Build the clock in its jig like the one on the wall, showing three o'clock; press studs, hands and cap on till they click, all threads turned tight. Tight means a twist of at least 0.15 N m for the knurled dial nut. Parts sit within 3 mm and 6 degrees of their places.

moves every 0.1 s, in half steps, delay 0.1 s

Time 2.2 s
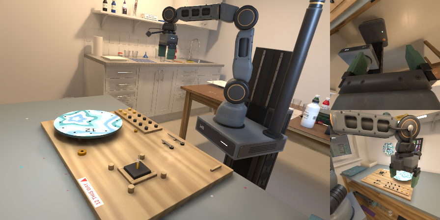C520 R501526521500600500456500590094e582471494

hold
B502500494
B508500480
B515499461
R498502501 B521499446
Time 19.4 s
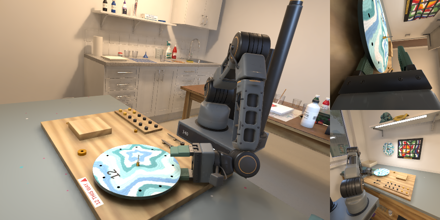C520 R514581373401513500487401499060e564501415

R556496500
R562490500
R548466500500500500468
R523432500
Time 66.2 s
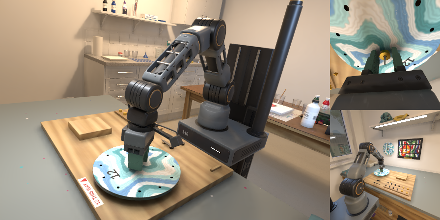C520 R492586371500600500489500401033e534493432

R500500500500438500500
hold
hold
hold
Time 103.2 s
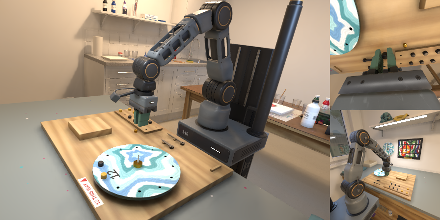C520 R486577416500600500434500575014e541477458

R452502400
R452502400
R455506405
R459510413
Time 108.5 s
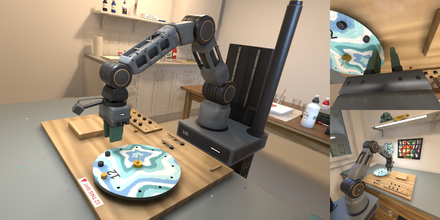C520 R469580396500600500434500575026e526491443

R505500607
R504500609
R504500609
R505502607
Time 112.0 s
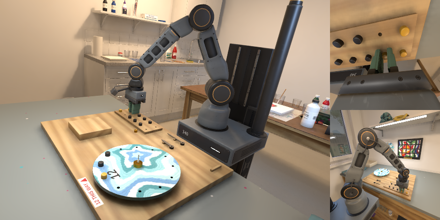C520 R473590479500600500434500575014e532478477

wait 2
R502470494
R501442480
R504438447
R504456414
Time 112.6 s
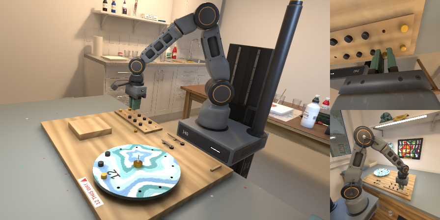C520 R473582476500600500434500575014e536476477

R503474393
R504488389
R505496388498500499500
R505500388
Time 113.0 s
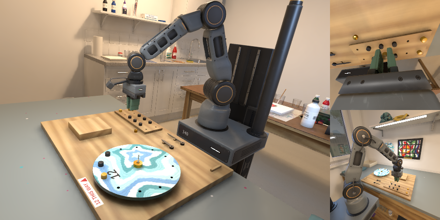C520 R473577453500600501434499575014e540475471

R505502388
R503502387
R504502385
R505500388
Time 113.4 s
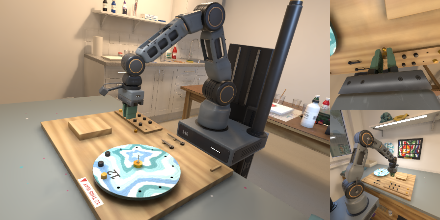C520 R474577429500600501434500575014e537477463

R505500388
R502502389
R504506391
R504510400
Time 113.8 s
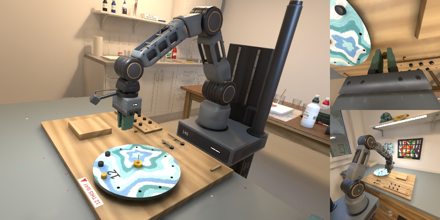C520 R475577405500600501434500575014e533482452

R503516424
R501522451
R500520477
R500516494
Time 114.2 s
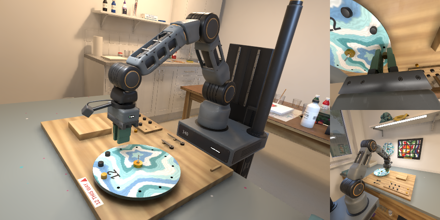C520 R476580390500600500434500575014e530488442

hold
hold
hold
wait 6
R500510500
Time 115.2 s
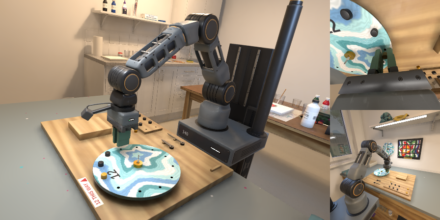C520 R476582390500600500434500575014e529489442

R498518499
R498520499
R500516500
R503510497
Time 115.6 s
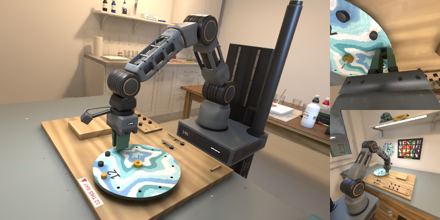C520 R475585390500600500434500575014e528490441

R503506495
R503508497
R503514497
R503518497
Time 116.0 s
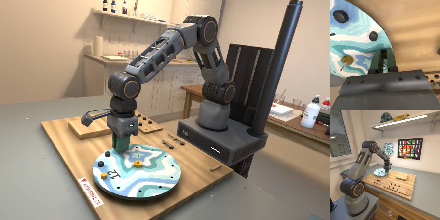C520 R476586390500600500434500575014e528491440

R503518497
R503520497
R503518497
R502510499
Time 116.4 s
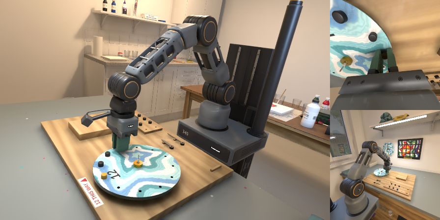C520 R476587390500600500434500575014e527491440

R500502500
R499496502
R499490502
hold
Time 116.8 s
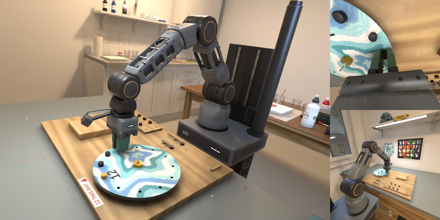C520 R476586390500600500434500575014e528491440

R500494500
hold
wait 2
R500502500
R500506500500500500512
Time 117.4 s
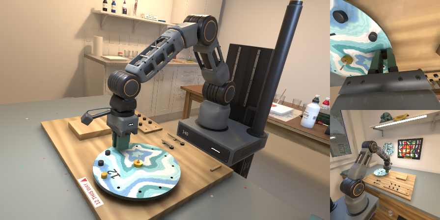C520 R476585390500600500434500575014e528491440

hold
hold
hold
hold
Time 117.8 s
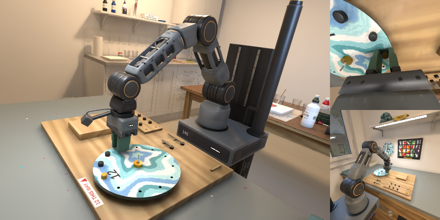C520 R475586390500600500434500575025e528491440

hold
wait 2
R501480513
R505462528
R509466558
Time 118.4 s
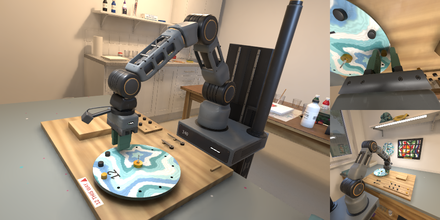C520 R476583392500600500434500575026e528490441

R513482584
R513492599
R515496599
R516500597500500500500
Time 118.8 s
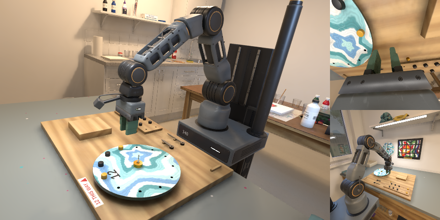C520 R478579410500600500434500575026e534482451

R515502599
R515502599
R514502597
R513506590
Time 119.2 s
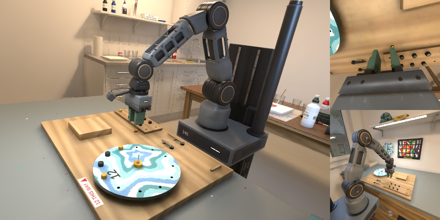C520 R482580431500600500434500575026e540476462

R512512580
R507516558
R504518532
R501518513
